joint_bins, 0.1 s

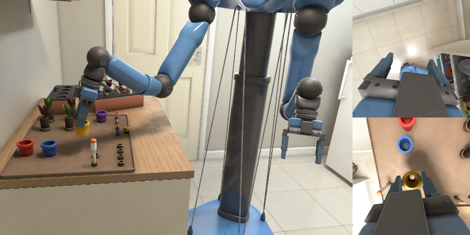R joints 20 32 89 -9 -105 24, 610 -440 125, 21 -23 -95, -74 -68 0, 53. L joints 10 -10 136 0 -104 0, 410 273 77, 37 7 -93, 17 -99 -1, 94. Torso joints 687. Base. Camera 1378 248 495, -87 -37 -33, -41 91 5

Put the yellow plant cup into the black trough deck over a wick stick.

136 127 136 129 123 121 130 128 128 128 128 128 128 255 128 128 128 128
